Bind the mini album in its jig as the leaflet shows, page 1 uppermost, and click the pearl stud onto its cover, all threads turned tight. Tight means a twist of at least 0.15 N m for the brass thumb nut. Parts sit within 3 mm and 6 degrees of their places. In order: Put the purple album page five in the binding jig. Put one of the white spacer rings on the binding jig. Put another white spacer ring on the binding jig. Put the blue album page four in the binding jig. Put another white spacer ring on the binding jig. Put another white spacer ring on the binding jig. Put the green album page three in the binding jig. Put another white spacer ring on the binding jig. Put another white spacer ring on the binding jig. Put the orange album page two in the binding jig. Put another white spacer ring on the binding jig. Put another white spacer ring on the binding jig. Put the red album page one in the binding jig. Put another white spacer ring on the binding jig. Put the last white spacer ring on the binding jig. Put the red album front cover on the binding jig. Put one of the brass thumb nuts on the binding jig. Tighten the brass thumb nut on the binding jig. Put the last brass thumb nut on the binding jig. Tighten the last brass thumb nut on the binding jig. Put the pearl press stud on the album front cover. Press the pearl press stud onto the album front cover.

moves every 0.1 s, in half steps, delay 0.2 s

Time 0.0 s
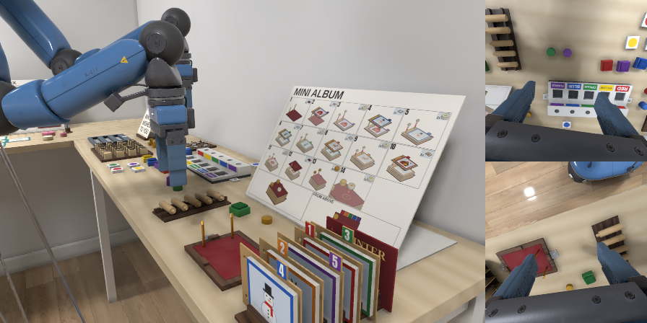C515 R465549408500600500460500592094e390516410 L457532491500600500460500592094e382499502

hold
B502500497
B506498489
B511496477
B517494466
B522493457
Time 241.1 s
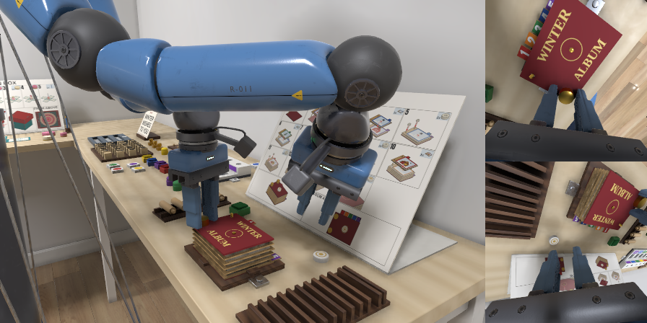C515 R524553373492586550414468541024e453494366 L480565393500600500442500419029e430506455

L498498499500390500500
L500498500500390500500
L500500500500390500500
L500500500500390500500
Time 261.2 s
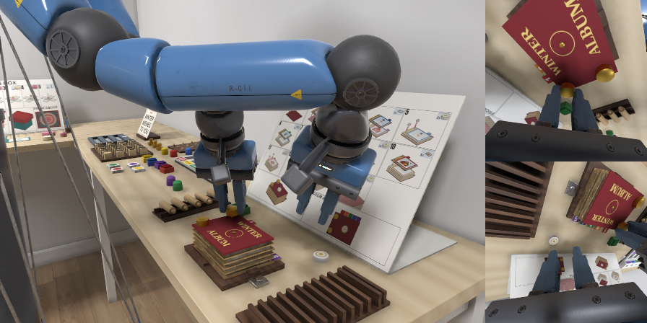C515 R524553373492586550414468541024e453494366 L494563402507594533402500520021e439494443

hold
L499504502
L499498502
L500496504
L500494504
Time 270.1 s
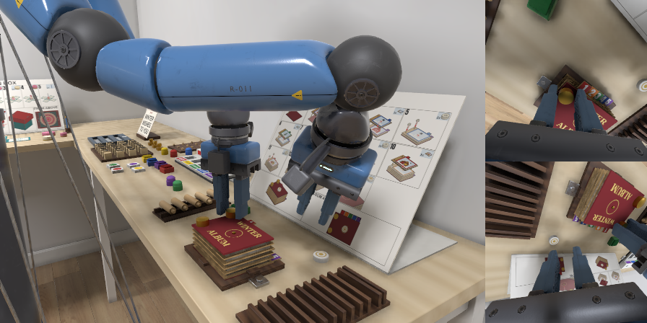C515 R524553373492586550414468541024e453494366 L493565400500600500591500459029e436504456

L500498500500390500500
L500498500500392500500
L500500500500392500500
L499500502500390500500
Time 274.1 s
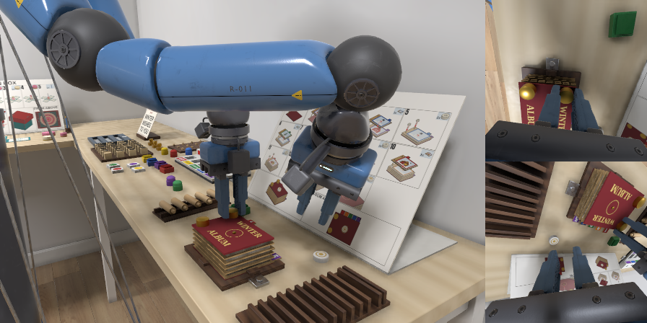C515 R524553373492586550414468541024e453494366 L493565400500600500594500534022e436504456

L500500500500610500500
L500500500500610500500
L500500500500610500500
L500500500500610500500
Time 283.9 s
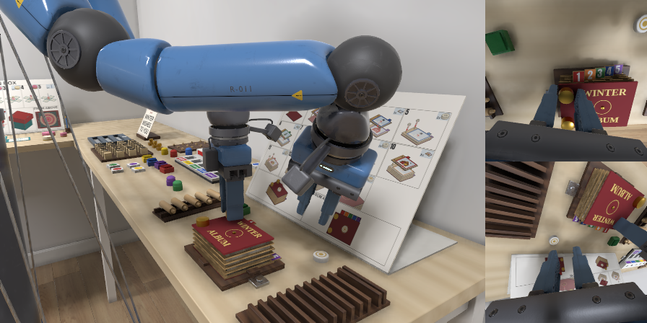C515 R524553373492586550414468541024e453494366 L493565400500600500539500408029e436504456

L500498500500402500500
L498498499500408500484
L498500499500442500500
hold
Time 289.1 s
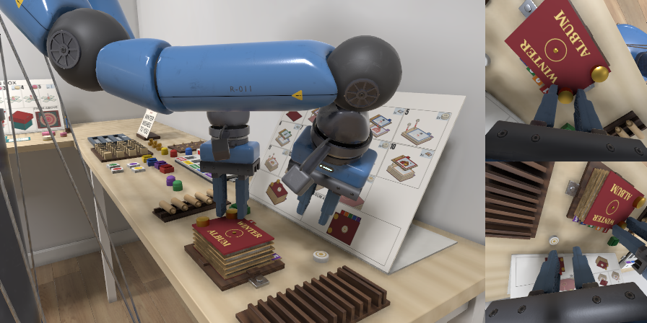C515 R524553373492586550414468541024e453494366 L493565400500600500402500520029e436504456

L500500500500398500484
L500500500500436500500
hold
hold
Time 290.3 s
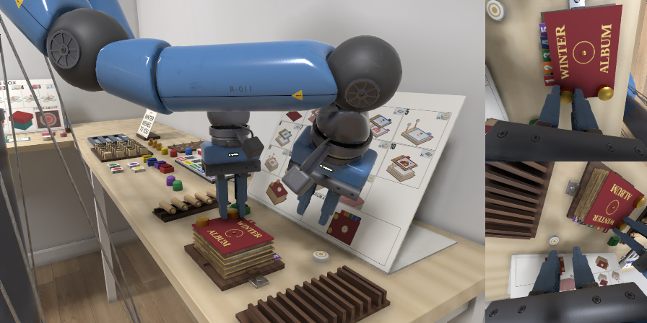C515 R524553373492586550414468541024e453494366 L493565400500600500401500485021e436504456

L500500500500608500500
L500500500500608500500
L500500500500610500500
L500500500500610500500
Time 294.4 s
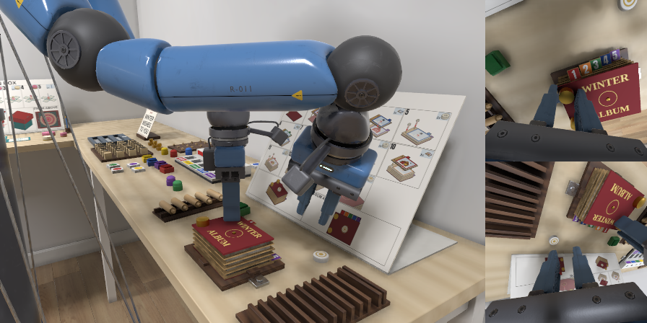C515 R524553373492586550414468541024e453494366 L493565400500600500512500401029e436504456

L498500499500402500500
L498498499500402500500
L499498502500408500483
L499500502500444500500
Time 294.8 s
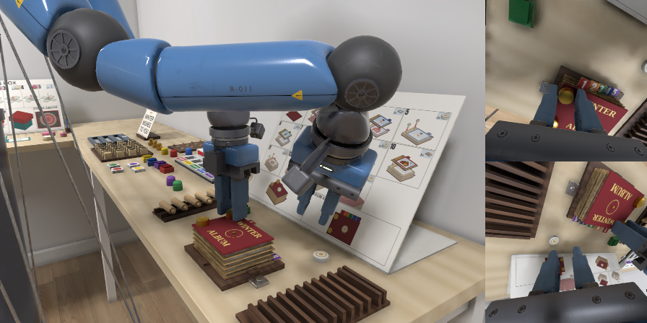C515 R524553373492586550414468541024e453494366 L493565400500600500577500436029e436504456

L500500500500480500500
hold
hold
hold
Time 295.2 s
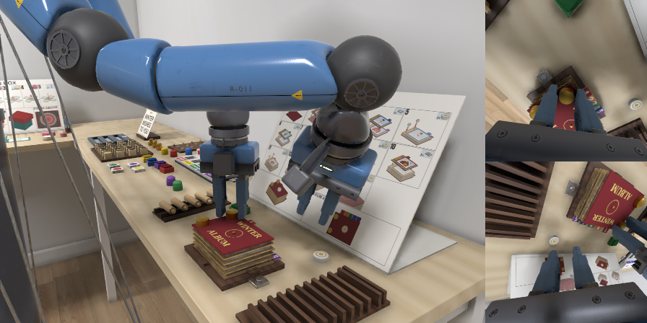C515 R524553373492586550414468541024e453494366 L493565400500600500597500476029e436504456

L500500500500508500500
L500500500500542500500
L499500502500580500500
L497500501500598500500
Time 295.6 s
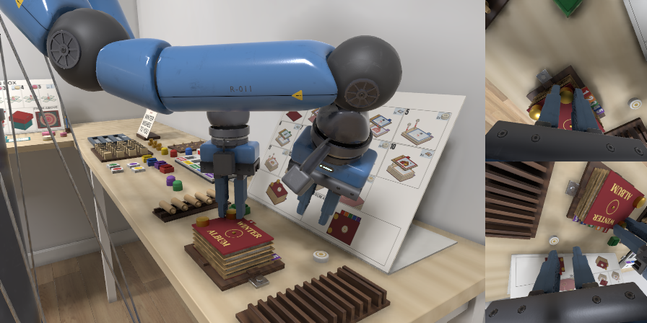C515 R524553373492586550414468541024e453494366 L493565400500600500596500474022e436504456

L498500499500600500500
L498500499502602501500
L499500502500602500500
L499500502500600500500
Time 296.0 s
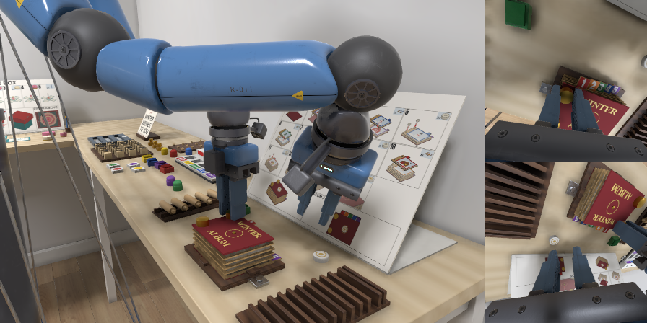C515 R524553373492586550414468541024e453494366 L493565400500600500559500420022e436504456

L499500502500600500500
L497500501500602500500
L500500500500596500500
L500500500500560500500
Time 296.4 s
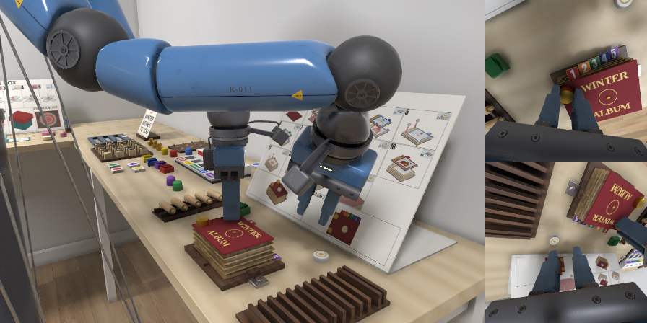C515 R524553373492586550414468541024e453494366 L493565400500600500488500401022e436504456

L500500500500522500500
hold
hold
L500500500500502500510
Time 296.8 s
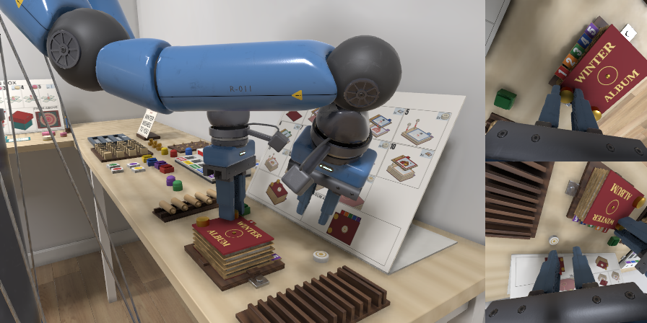C515 R524553373492586550414468541024e453494366 L493565400500600500446500416021e436504456

L500500500500500500509
hold
hold
hold
hold
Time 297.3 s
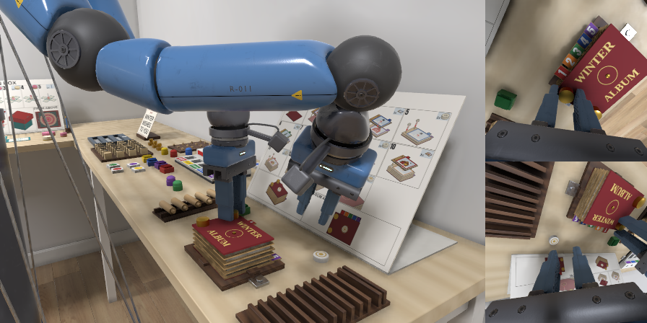C515 R524553373492586550414468541024e453494366 L493565400500600500446500416030e436504456

R499500502497502501500 L500496500
R501506507493502501500 L499484502
R505516513486504503500 L498472506498496499500
R508526521472508504500 L491470522494486498500
R512532529462510501513 L484470543491474496500
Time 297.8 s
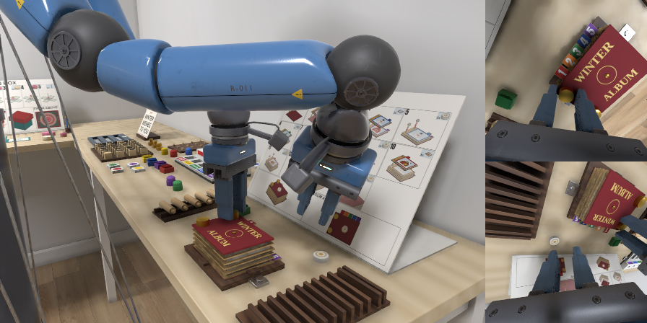C515 R525554374492587548415469542024e453495367 L493564400500600500446500416030e436504456

R516530535456508497500 L472476566485462494500
R517528536455508494500 L461480577482458492500
R515534530460508492500 L464484565485466494500
R513540521470504489500 L476488542491478496500
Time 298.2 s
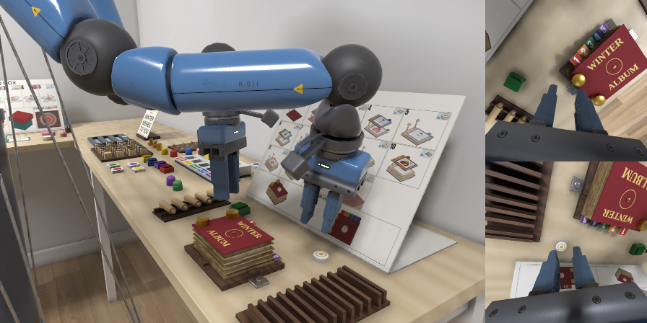C515 R527561379493597524418481554024e452497375 L490558409504600493462495408030e428510466

R509538510483502493500 L489494517496488498500
R504530500493502497500 L497500501
R503516497
hold
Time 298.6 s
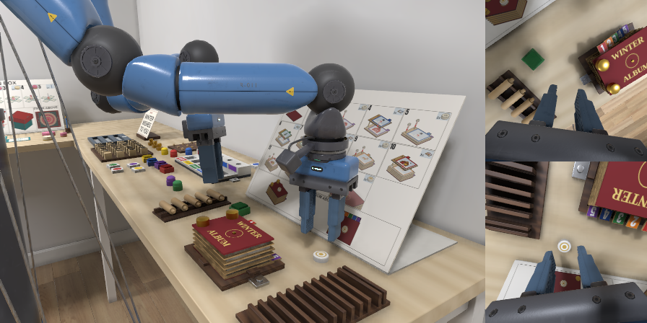C515 R530569385499600501420499560037e452497383 L484555419509599486480488403030e418515476

R499498502
hold
hold
hold
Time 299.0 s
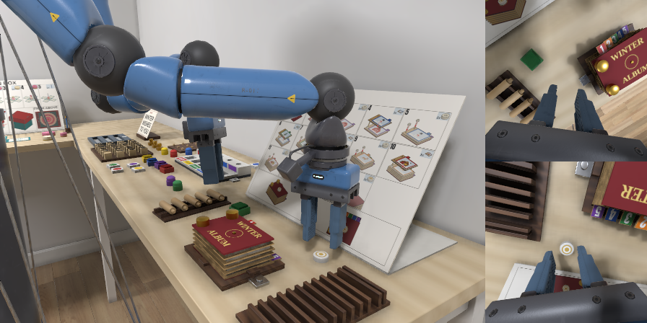C515 R531571384500600500420500560037e452497383 L484555419509599486480488403030e418515476

R501500498
hold
R501498498
hold
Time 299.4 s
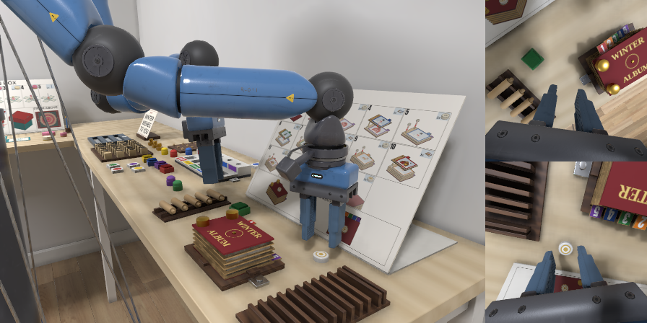C515 R530571384500600500420500560037e452497383 L484555419509599486480488403030e418515476

hold
hold
R499508502
R499518502
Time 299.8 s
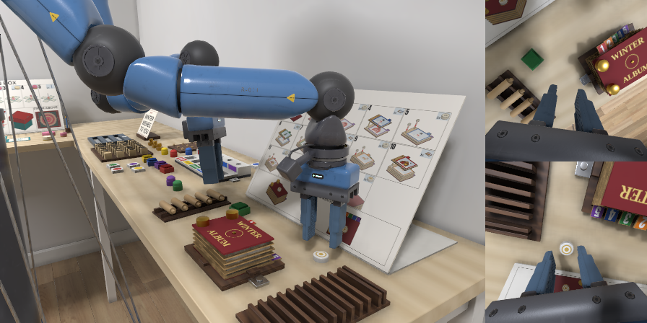C515 R530571384500600500420500560037e452497383 L484555419509599486480488403030e418515476

R500524500
R500524500
R498520499
R498516499
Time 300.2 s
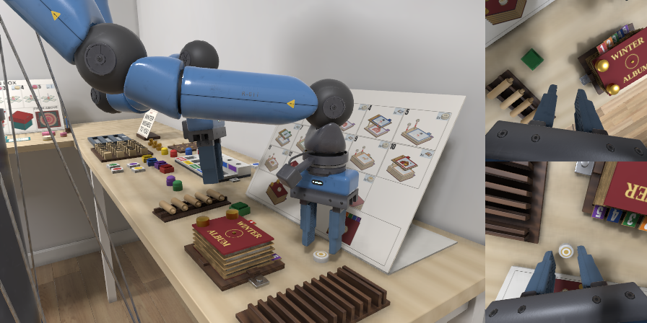C515 R530574384500600500420500560037e453496383 L484555419509599486480488403030e418515476

R500510500
R500504500500500500479
R500502500
hold
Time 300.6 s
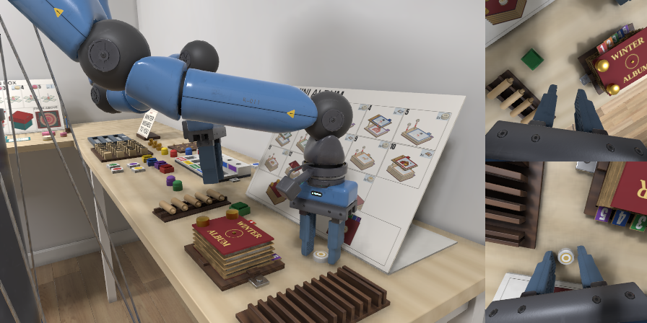C515 R530578384500600500420500560037e454495383 L484555419509599486480488403030e418515476

hold
hold
hold
R500498500
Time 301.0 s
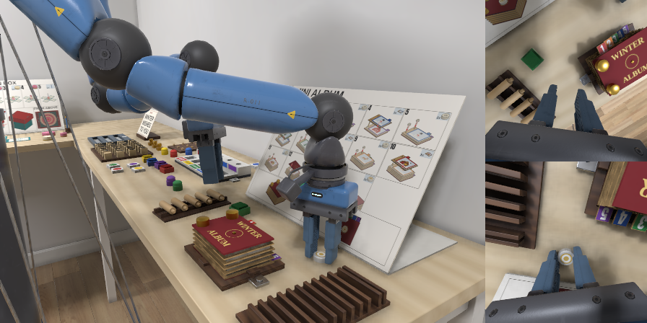C515 R530578384500600500420500560024e454495383 L484555419509599486480488403030e418515476

R500488500
R497472501
R490446502
R478430501
R451446503
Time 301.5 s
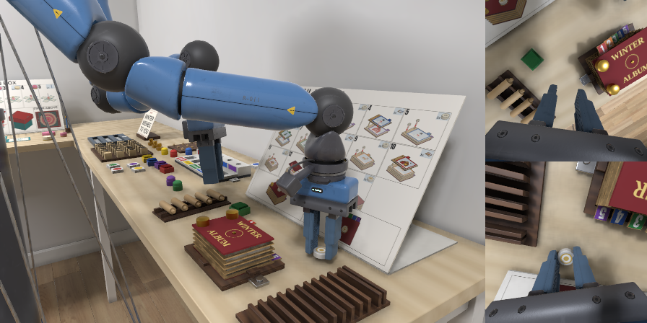C515 R530575384500600500420500560024e453496383 L484555419509599486480488403030e418515476

R422470506
R401476508
R390472508
R399476507
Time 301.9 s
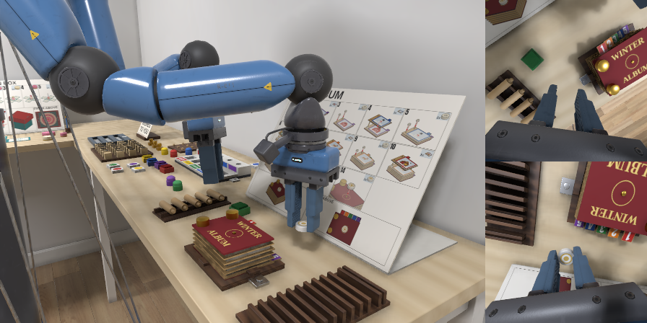C515 R520564385500600500420500560024e440506383 L484555419509599486480488403030e418515476

R417486506
R453500504
R484510502
R497510501
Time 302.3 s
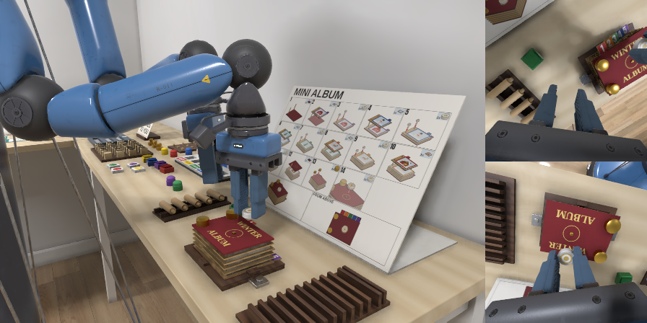C515 R499559386501600500420501560024e420514384 L484555419509599486480488403030e418515476

hold
hold
hold
R493504491
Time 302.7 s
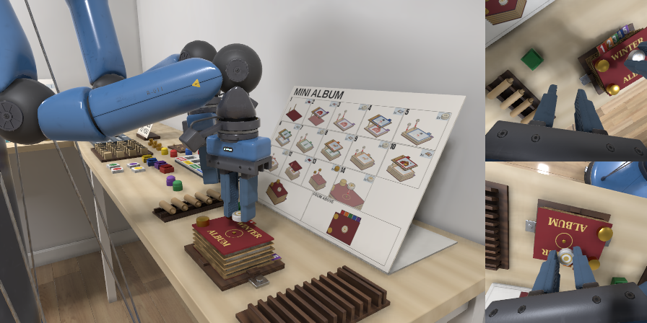C515 R497560387500600500420500560024e418515384 L484555419509599486480488403030e418515476

R489512485
R489514485
R490514487
R495512491
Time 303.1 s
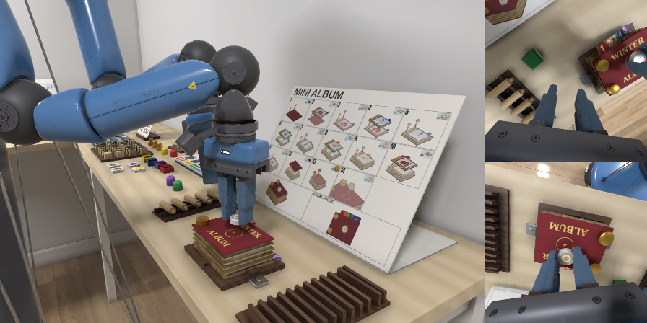C515 R496561385500600500420500560024e417515383 L484555419509599486480488403030e418515476

R499510497
R500506500
R499504502500500500510
R500502500500500500508
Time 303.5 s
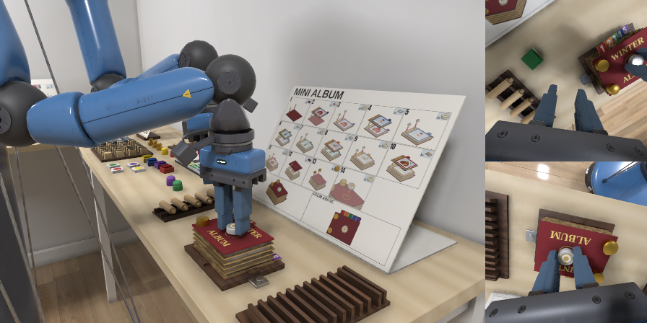C515 R494564383500600500420500560024e415516383 L484555419509599486480488403030e418515476

hold
hold
hold
hold
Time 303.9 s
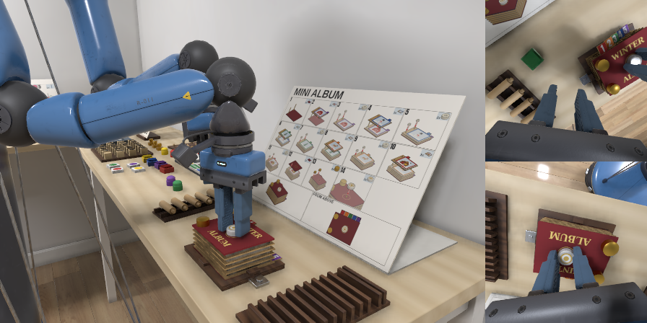C515 R494565383500600500420500560025e415516383 L484555419509599486480488403030e418515476

hold
R499490502
R499482502500500500468
R500486500
hold
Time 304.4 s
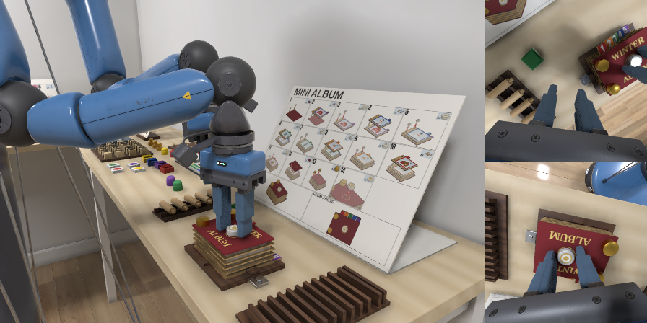C515 R494564383500600500420500560032e415516383 L484555419509599486480488403030e418515476

hold
hold
hold
hold
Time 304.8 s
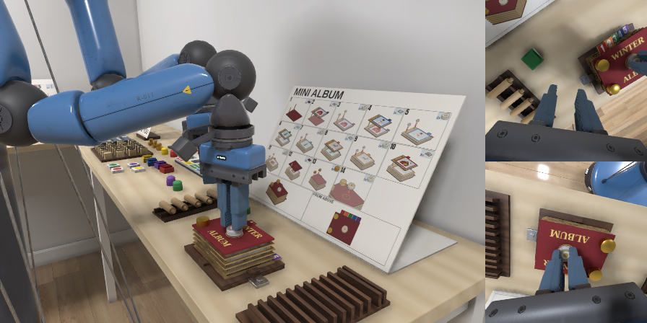C515 R494562383500600500420500560005e415515383 L484555419509599486480488403030e418515476

R499504502
R500508500
R500506500
hold
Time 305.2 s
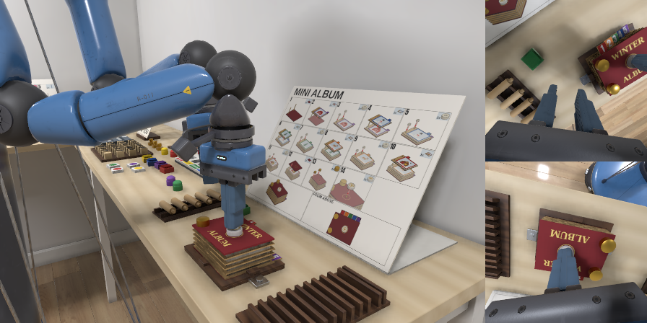C515 R494563383500600500420500560000e415515383 L484555419509599486480488403030e418515476

hold
R498504499
R498508499
R498514499
R498522499
R498524499
